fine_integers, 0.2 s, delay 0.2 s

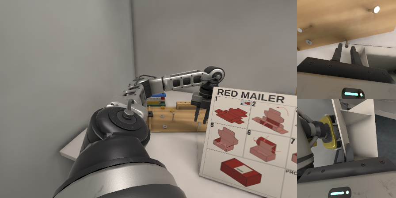R 242 -111 174, -46 35 -81, 87 0 -49, 3. L 411 407 74, -7 -7 -99, 73 -69 0, 27. Base. Head 74 29. Camera 66 87 406, 25 84 -48, 96 -28 0
24158,-11073,17402,-18708,-17036,1536,265,41104,40677,7407,28454,12300,-1510,2693,0,0,0,12841,5029

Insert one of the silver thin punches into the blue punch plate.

24158,-11082,17526,-18683,-16992,1596,0,41147,40687,6306,28449,12295,-1487,2693,0,3,1,12834,5028
